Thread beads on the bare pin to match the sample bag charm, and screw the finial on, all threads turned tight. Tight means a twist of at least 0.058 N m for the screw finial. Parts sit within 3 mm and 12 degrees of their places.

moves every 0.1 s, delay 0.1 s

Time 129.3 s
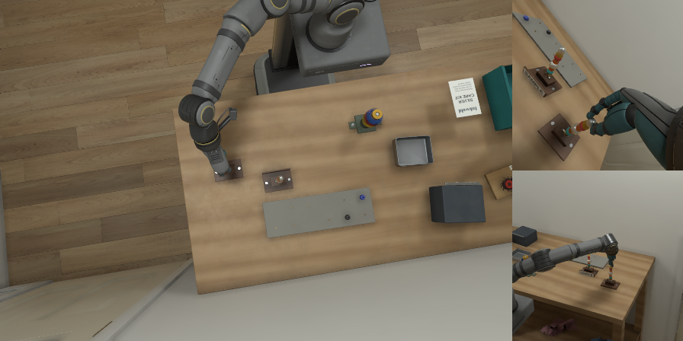C583 R477719280500600500527500404000t504532605i522546606m506538558e506673372

hold
Rt508506499i497493498
Rt508507498i497493497
Ri496492497
Rt507509497
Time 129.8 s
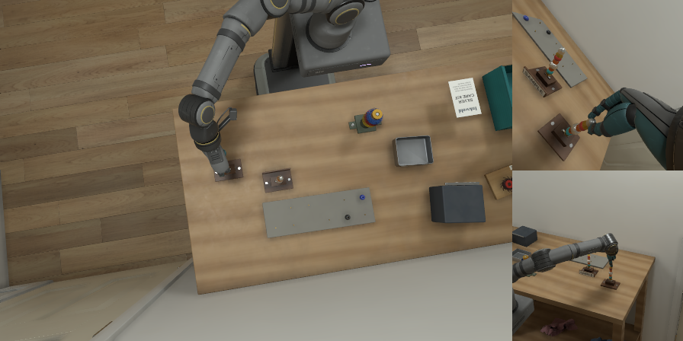C583 R477719280500600500527500404001t508530606i519548607m506538558e506673372

Rt507510497i497491497
hold
Rt503500500i499501500
Rt501497499i499504500
Rt500496499i499505500
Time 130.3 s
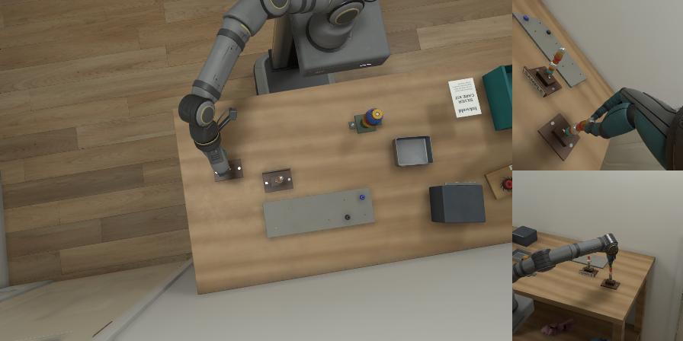C583 R477719280500600500527500404003t513528606i513550606m506538558e506673372

Rt498497499i502503499
Rt493499500i506501500
Rt490503500i510498500
Rt489505500i509495500
Rt494506500i505494500
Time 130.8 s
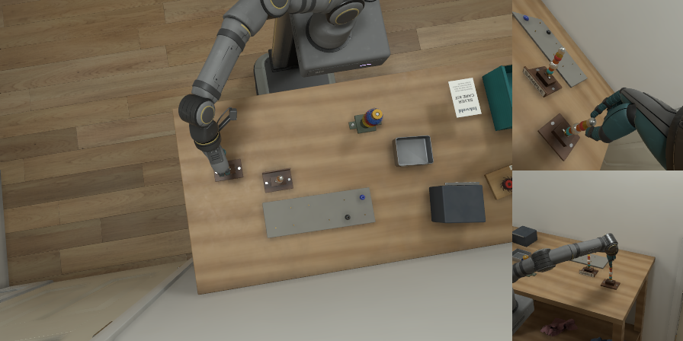C583 R477719280500600500527500404008t508525605i518554606m506538558e506673372

Rt501508500i499492499
Rt508510499i496490498
Rt508510498i495490497
Rt508506499i496494498
Rt508505499
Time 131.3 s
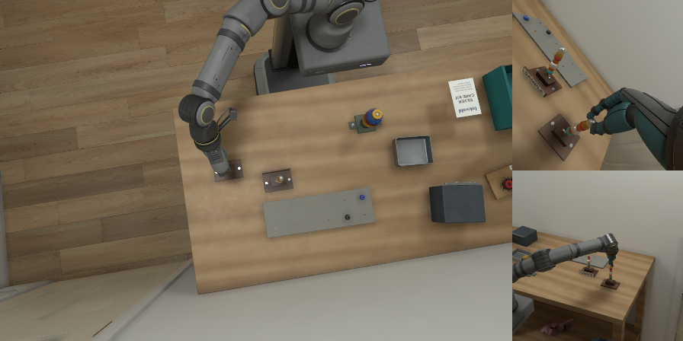C583 R477719280500600500527500404000t504533605i521546606m506538558e506673372

Rt509505499
Ri497493497
Rt508508498i497493497
Rt508509497i497492497
Ri497492497
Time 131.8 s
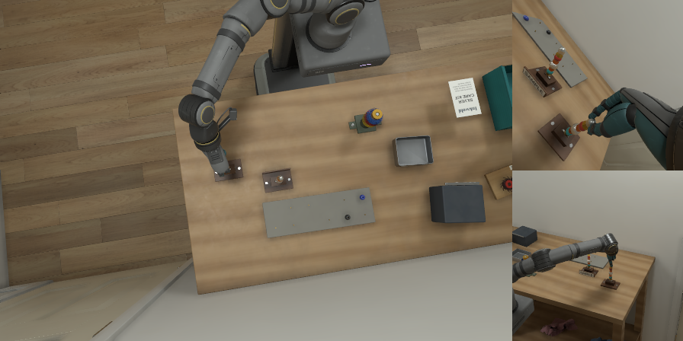C583 R477719280500600500527500404001t508529606i517548606m506538558e506673372

Rt507510497i498491497
hold
Rt502498500i499502500
Rt500496499i499505500
Rt498496500i500505500
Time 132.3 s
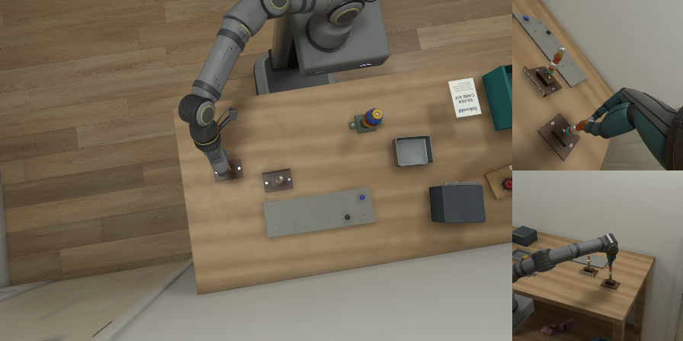C583 R477719280500600500527500404003t514528606i513550606m506538558e506673372

Rt495498500i504503500
Rt491501500i509499500
Rt489504500i510496500
Rt492506500i507494500
Rt499508499i502493499
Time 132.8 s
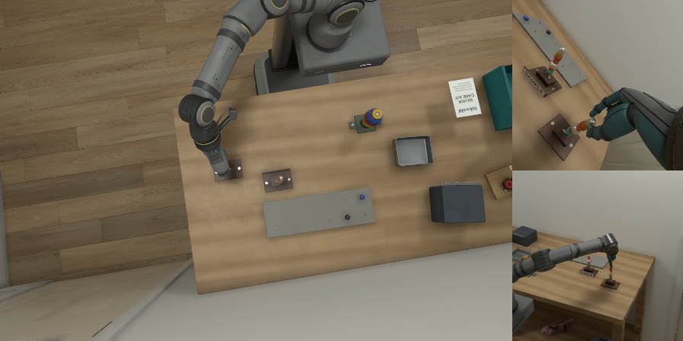C583 R477719280500600500527500404007t505526606i520553606m506538558e506673372

Rt505510499i497491498
Rt508510498i495490497
Rt508506499i496493498
hold
Rt508505499i497494498
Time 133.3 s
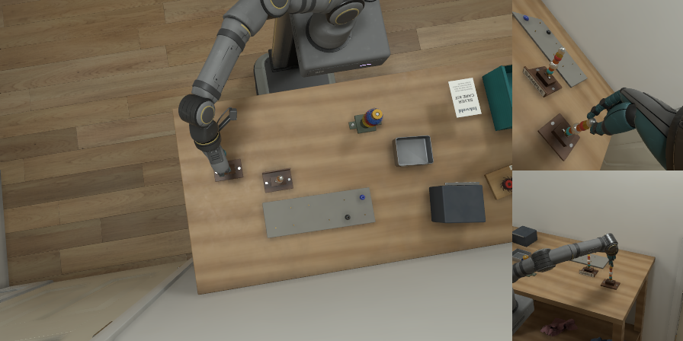C583 R477719280500600500527500404000t504533605i521547606m506538558e506673372

Rt508506498i496493497
Rt508507498i496493497
Rt508508498i496492497
Rt508509497i497492497
hold
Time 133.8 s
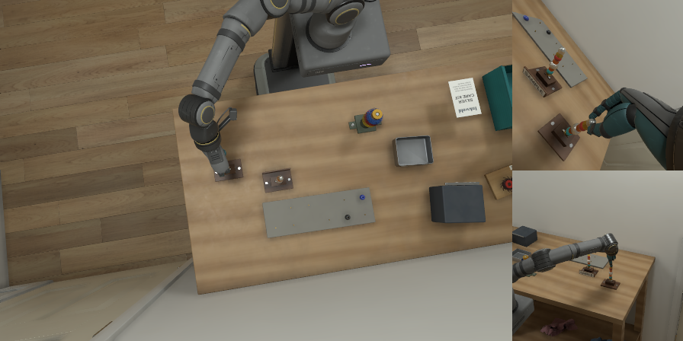C583 R477719280500600500527500404002t509529605i516549606m506538558e506673372

hold
Rt502500500i499501500
Rt501496500i499504500
R501500500i499504500
Rt497497500i502503500
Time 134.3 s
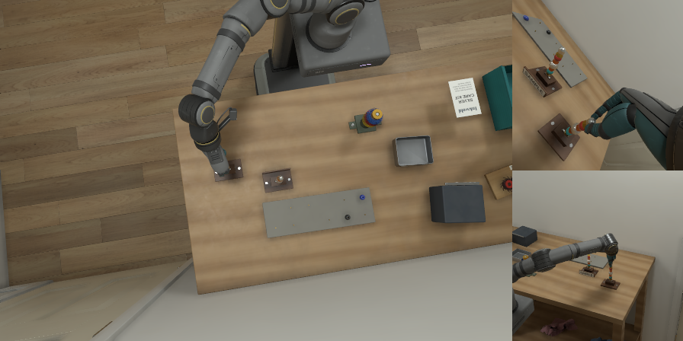C583 R477719280500600500527500404005t513527606i513552606m506538558e506673372

Rt493500500i507500500
R500500499t489503500i510497500
Rt490505500i509495500
Rt496507499i504494499
Rt503509499i499492498
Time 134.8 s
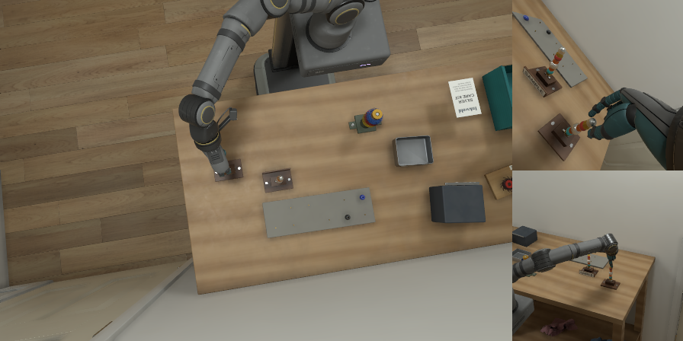C583 R477719280500600500527500404006t503526606i522551607m506538558e506673372

Rt508511499i495490498
Rt509506499
hold
Rt508505499
Ri497493497
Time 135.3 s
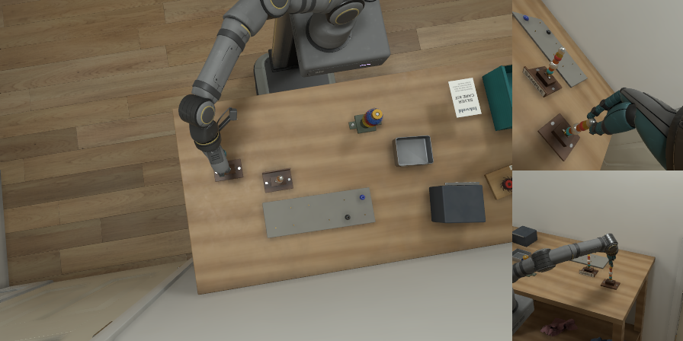C583 R477719280500600500527500404000t506531605i521547607m506538558e506673372

Rt508507498i496493497
hold
Rt508509497i496493497
Rt508510497i497492497
hold
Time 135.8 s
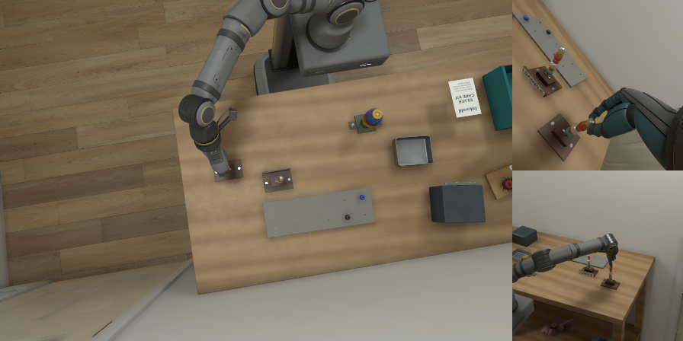C583 R477719280500600500527500404002t509529605i516549607m506538558e506673372

Rt503500500i498501500
Rt502498500i499503500
Rt501496500i499505500
Rt499497499i501503499
Rt494498499i505502499
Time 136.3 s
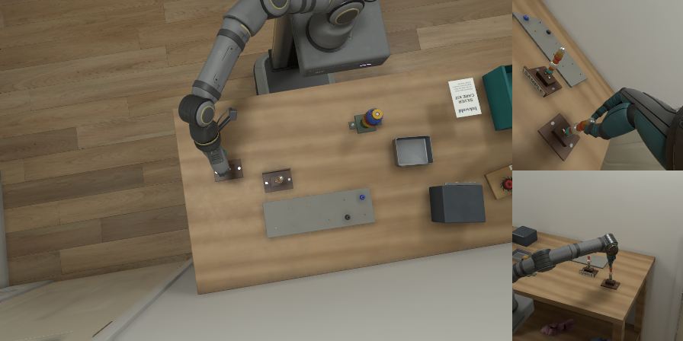C583 R477719280500600500527500404006t513526606i513552607m506538558e506673372

Rt490502500i509498500
Rt489505500i510496500
Rt493506500i506494500
Rt501508499i501493499
Rt506510499i496490498
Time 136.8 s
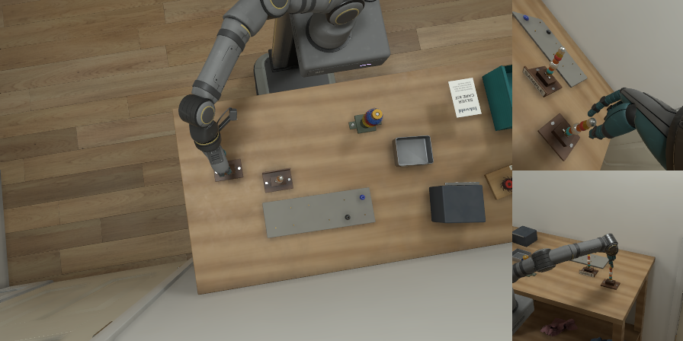C583 R477719280500600500527500404004t502528605i523550606m506538558e506673372

Rt509510499i495490498
Rt508505499i496493498
Rt508505499i497494498
Ri497494497
Rt508507498i497494497
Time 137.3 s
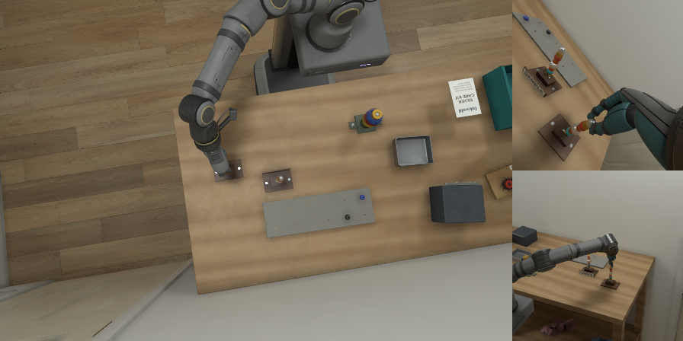C583 R477719280500600500527500404000t505531605i520547606m506538558e506673372

Rt508508498i496493497
Rt508508497
Rt508509497i497492497
Rt507510497
hold
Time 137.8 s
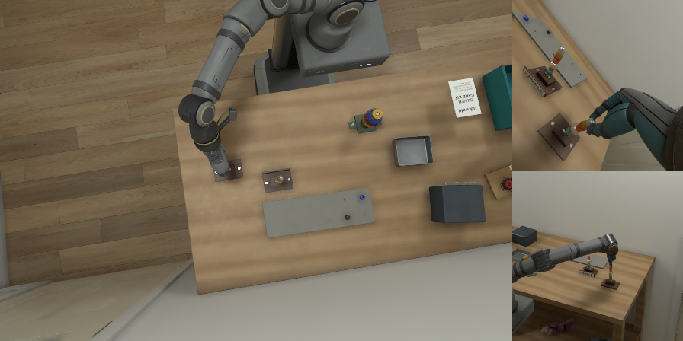C583 R477719280500600500527500404002t510529605i515549606m506538558e506673372

Rt502499500i499502500
Rt502496499i499505500
Rt500496500
Rt497497500i503503500
Rt491500500i507500500
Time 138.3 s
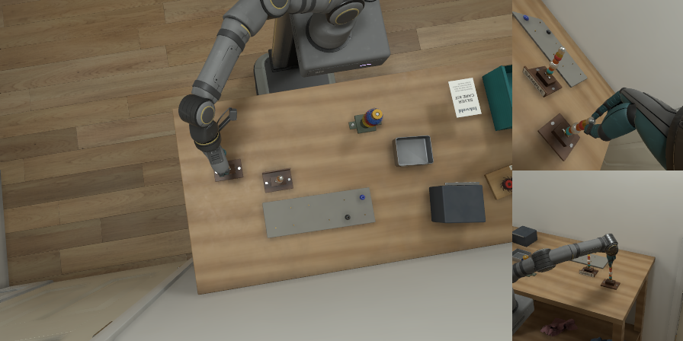C583 R477719280500600500527500404007t513526605i513553606m506538558e506673372

Rt489504500i510496500
Rt491506500i508494500
Rt497507500i503493500
Rt504509499i498491498
Rt508511498i495490497
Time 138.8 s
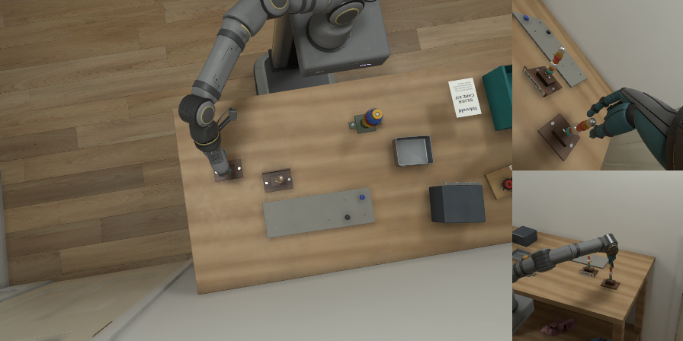C583 R477719280500600500527500404002t502529605i523549606m506538558e506673372

Rt509506499i496493498
hold
Rt508505499i497494498
Rt508506498i497493497
Rt508507498i496493497
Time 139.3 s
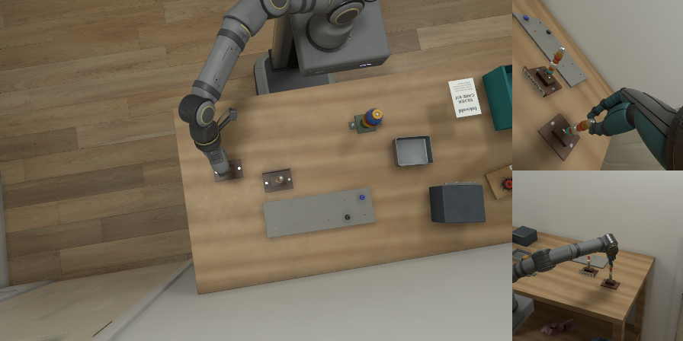C583 R477719280500600500527500404000t506531605i520547607m506538558e506673372

Ri496492497
Rt507509497i496492497
Rt507510497
hold
Rt502500500i499501500
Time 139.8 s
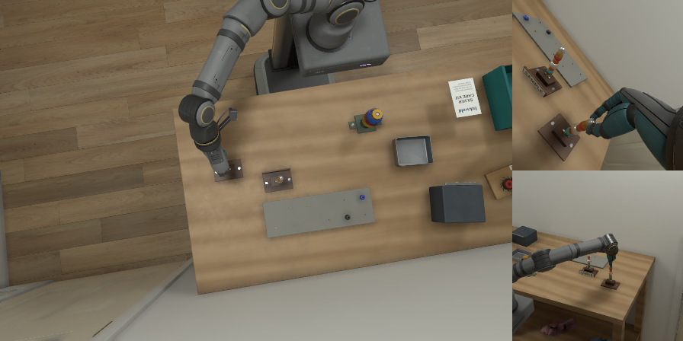C583 R477719280500600500527500404003t511528605i514549606m506538558e506673372

Rt501497500i499504500
Rt500496500i499505500
Rt498497499i501503499
Rt493499500i506501500
Rt490503500i510498500
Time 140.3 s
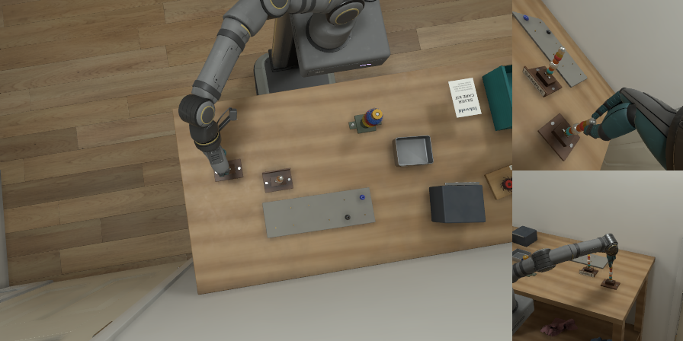C583 R477719280500600500527500404008t513525605i513554606m506538558e506673372

Rt489505500i510495500
Rt495507500i506494500
Rt502508499i500492499
Rt507510499i495490498
Rt508509498i494490497
